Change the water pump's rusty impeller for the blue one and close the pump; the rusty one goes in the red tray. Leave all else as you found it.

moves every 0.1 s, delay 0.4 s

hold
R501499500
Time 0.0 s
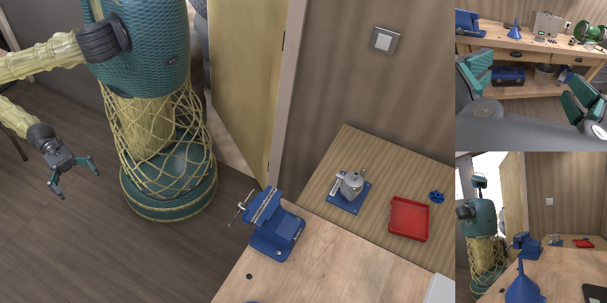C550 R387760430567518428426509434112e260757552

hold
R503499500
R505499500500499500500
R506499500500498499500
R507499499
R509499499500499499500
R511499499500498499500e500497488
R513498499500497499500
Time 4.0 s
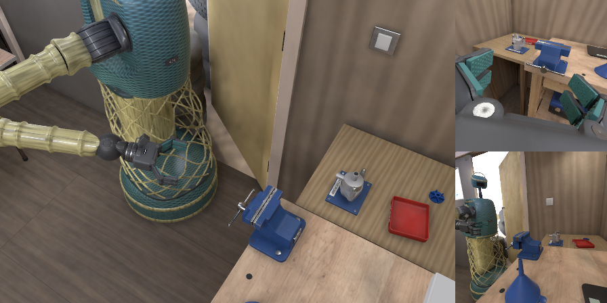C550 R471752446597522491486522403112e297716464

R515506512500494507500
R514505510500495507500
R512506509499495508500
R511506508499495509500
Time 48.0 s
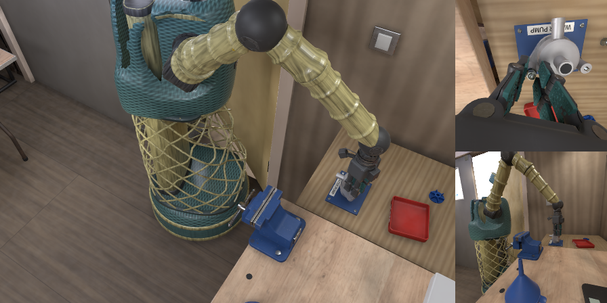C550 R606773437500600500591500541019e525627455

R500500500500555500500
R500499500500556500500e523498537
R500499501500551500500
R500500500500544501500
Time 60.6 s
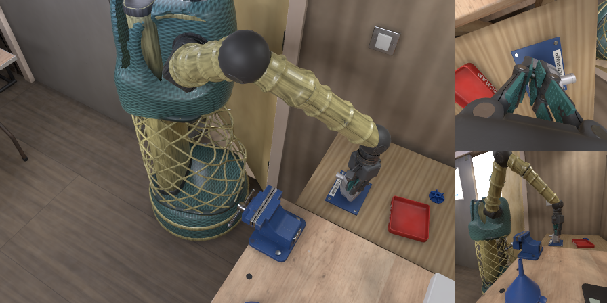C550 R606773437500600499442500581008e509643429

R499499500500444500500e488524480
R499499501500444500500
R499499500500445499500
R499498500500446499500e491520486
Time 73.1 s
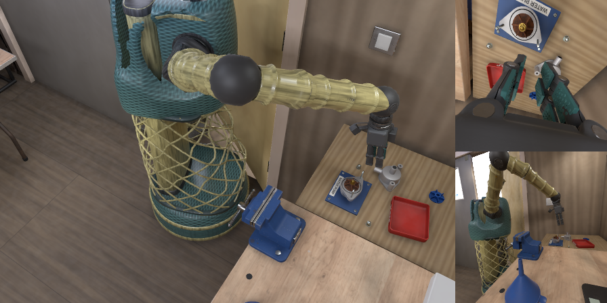C550 R618753451514599493569495573028e505647424

R490518497506550502500e510487515
R493520498506550502500e515487518
R495521499505550502500e519487520
R496520499504550502500e521488521
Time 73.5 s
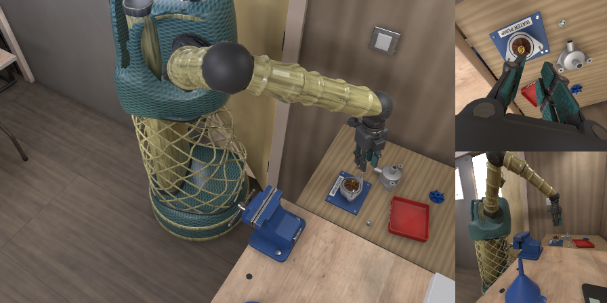C550 R611757449510599495598491516028e503641428

R497521500504550502500e524489523
R498522500504548503500
R499521501502541503500e534486537
R499520501501532502500e537484546
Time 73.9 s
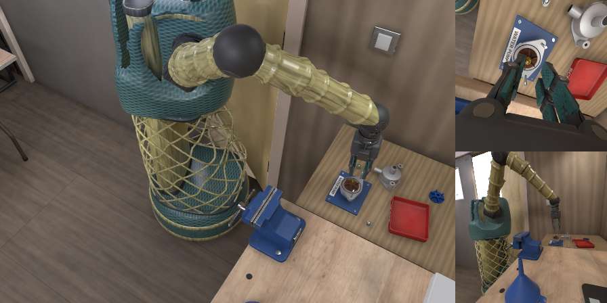C550 R609766448504600498582495444028e511636436

R499517501500518501500e531490538
R500513500500506500500e521497523
R500508499e511500511
hold
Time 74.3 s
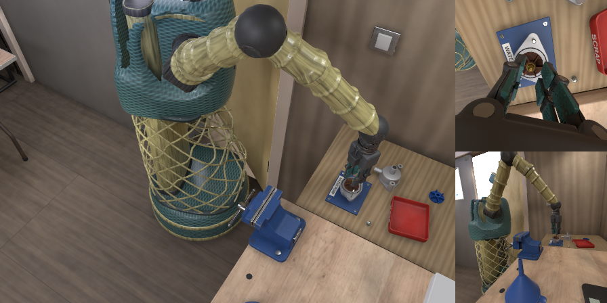C550 R608775448500600500535500406028e525630451

hold
hold
hold
R500499500500500500472
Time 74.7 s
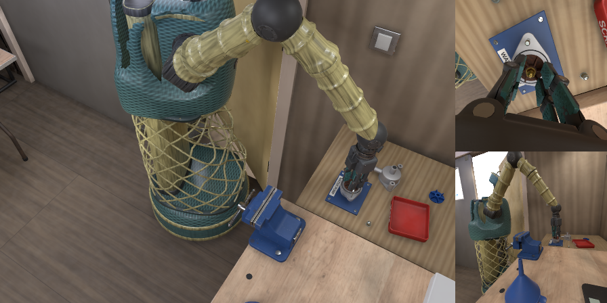C550 R608779448500600500529500404028e531630457

R500499501e504497507
hold
R501499501500499500500
R500499500500492500500e500500502
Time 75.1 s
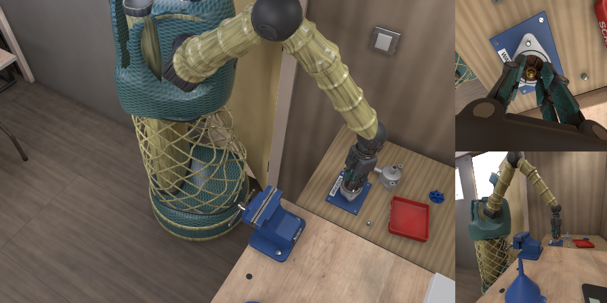C550 R608779448500600500529500404027e530629457

R500499500500484500500
R500499500499474500500
R500499500499464500500e487509475
R500499500500454500500
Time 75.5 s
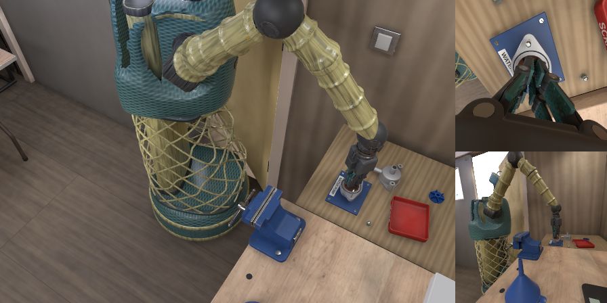C550 R609779449500600501534500406005e532629459

R499499500501447500500e479518460
R500499500501445499500
R500499500501445499500e479523461
R500499500500445499500e480526463
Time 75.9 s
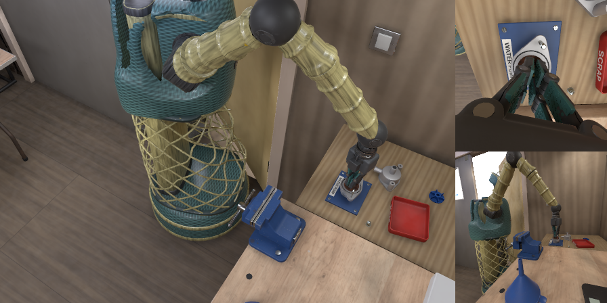C550 R608779449499600499582500443004e527632451

R500499500500444500500
R500499500501444500500e484526470
R500499500501444500500e484526471
R500499500500445499500e485525474
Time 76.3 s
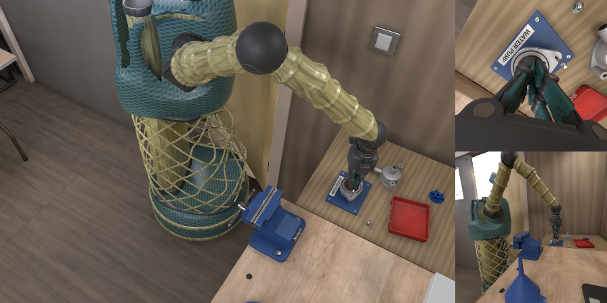C550 R608779449500600499599500512004e519641435

R500499500500445499500
R500499500500445499500e489522481
R500499500500446500500e490522482
R500499500500447500500
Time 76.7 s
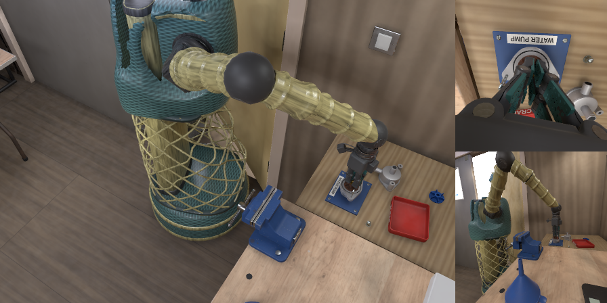C550 R608779448500600500558500582004e513652423

R500499500500447499500e492518487
R500499500500447499500
R499499500500447499500e493517489
R499499500499447499500e493517489
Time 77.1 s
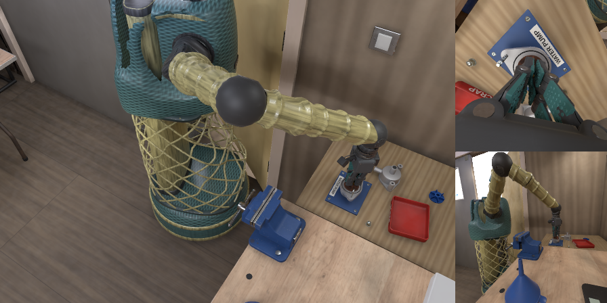C550 R608779448499600500481500598004e509661416

R500499500499447499500
R500499500500447500500e496514492
R500499500500447500500
R500499500500447500500e497512494
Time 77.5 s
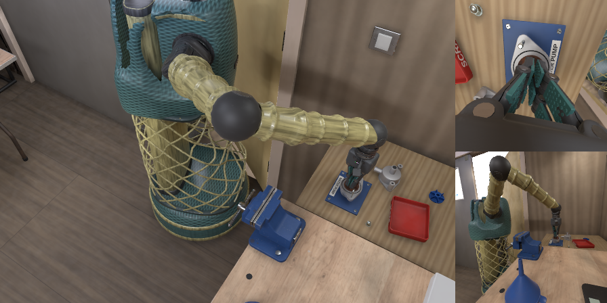C550 R608779448500600500411500546004e506668411

R500499500499447500500
R499499500499447499500e495511494
R499499500499447499500
R499499500500447500500e497510495
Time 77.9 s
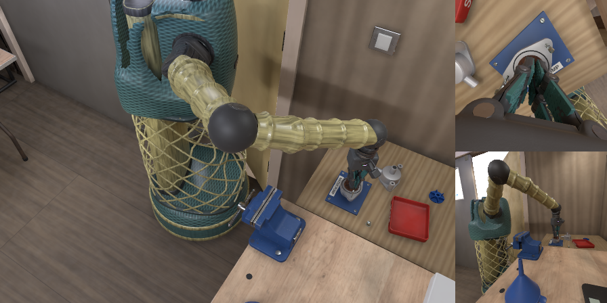C550 R608779448500600500402500479004e505674408

R500499500499448500500
R500499500499449500500e497515494
R500499500499449500500
R500499500500452500500e496511495
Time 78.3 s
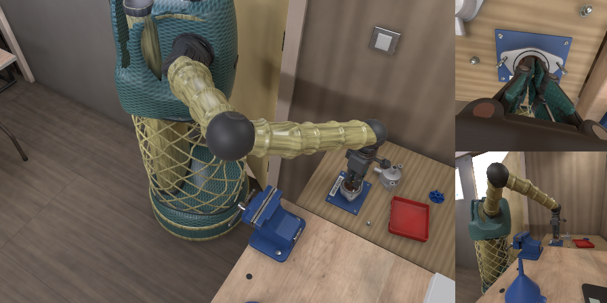C550 R608779448500600500455500411004e503678406

R500499500500468500500
hold
hold
hold
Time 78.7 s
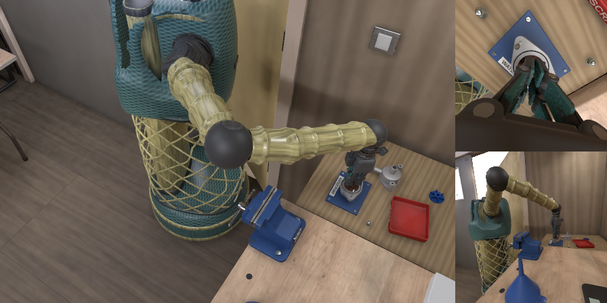C550 R608779449500600500519500402004e502683404

R500500500500500500500
hold
hold
hold
R500499500500501500516
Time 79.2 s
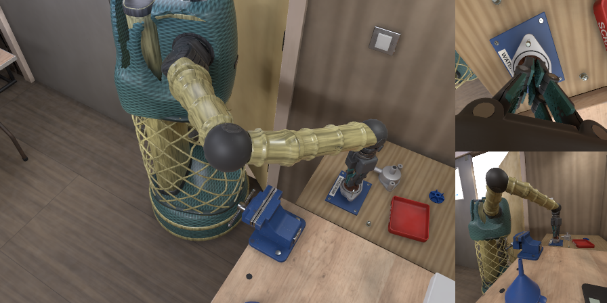C550 R608779449500600500530500405004e502684404

hold
R500499500500502500500
R499500501500505500500
R500500502500522500500
R500500502500541500500e501495502
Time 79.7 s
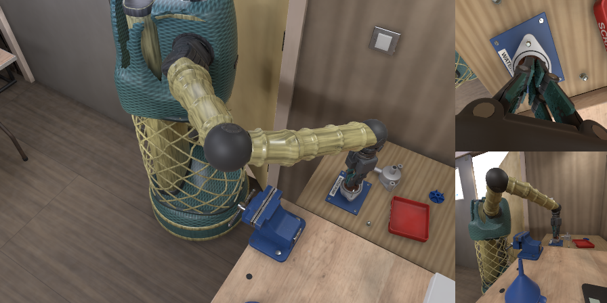C550 R608779448500600500530500404019e502684404

R500500501500550500500
R499499500500551500500e501493503
R500498501500551500500
R500500501501551500500e503494503
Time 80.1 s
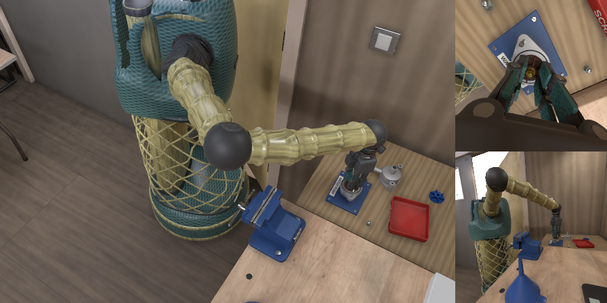C550 R608779448500600500497500400022e502683404

R500500501501551500500
R499500501501552501500e506479510
R500499502500553501500e512459521
R500498502500553501500e512460522
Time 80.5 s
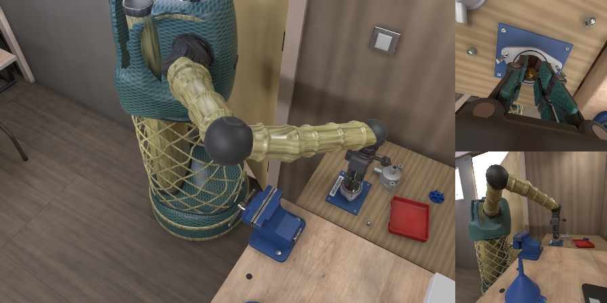C550 R608779448500600500429500430022e503679406

R500498501500553500500
R500500499500553500500e506482512
R500500499500553500500
R500500501500553501500e507482513
